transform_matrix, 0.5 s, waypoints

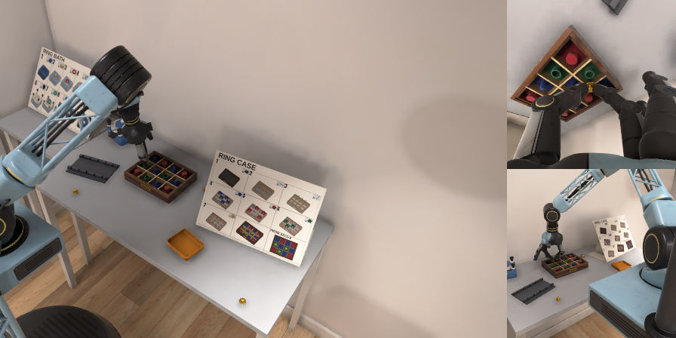R 697 81 895, 19 -9 -98, 68 73 7, 6, tips 0 -17 175, 30 96 176, 0 12 178, -30 101 174. Camera -209 -905 1987, 67 35 -65, 54 -83 11
matrix: -0.712 0.676 0.188 0.697 0.674 0.734 -0.086 0.081 -0.196 0.065 -0.978 0.895; gripper: 0.006; thumb: 0.000 -0.017 0.175; index: 0.030 0.096 0.176; middle: 0.000 0.012 0.178; ring: -0.030 0.101 0.174

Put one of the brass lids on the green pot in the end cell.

matrix: -0.713 0.676 0.187 0.695 0.672 0.735 -0.094 0.082 -0.201 0.058 -0.978 0.886; gripper: 0.000; thumb: 0.000 -0.010 0.172; index: 0.030 0.095 0.177; middle: 0.000 0.000 0.173; ring: -0.030 0.096 0.176
